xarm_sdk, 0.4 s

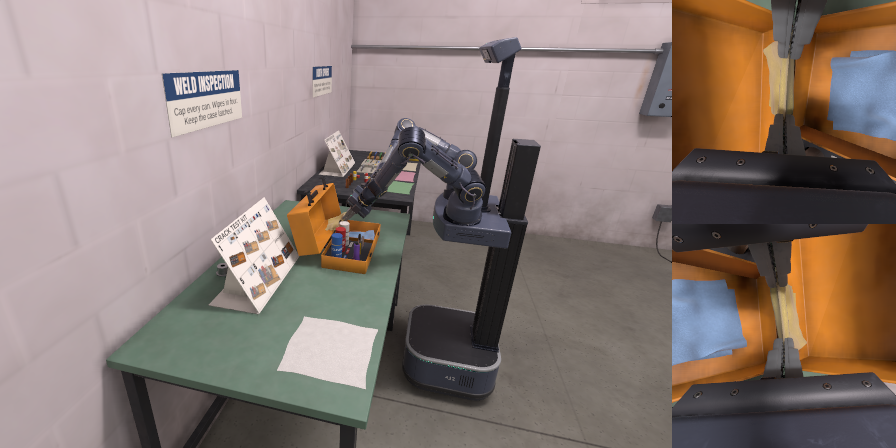R 575 88 127, 59 38 -71, 77 0 64, 2. L 573 177 127, 64 -10 -76, -77 0 -64, 2. Base. Camera 215 1754 804, 23 -89 -40, -97 -26 2
right.set_servo_cartesian([574.7, 87.7, 127.2, 138.0, -16.7, 104.7])
right.set_gripper_position(13)
left.set_servo_cartesian([572.5, 177.1, 127.3, -140.0, -4.6, -93.5])
left.set_gripper_position(16)
base.move(0.0, 0.0, 0.0)

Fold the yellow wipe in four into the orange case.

right.set_servo_cartesian([546.5, 87.2, 111.3, 142.0, -17.4, 103.5])
right.set_gripper_position(22)
left.set_servo_cartesian([545.1, 177.1, 110.7, -144.2, -5.1, -93.1])
left.set_gripper_position(27)
base.move(0.0, 0.1, 0.0)
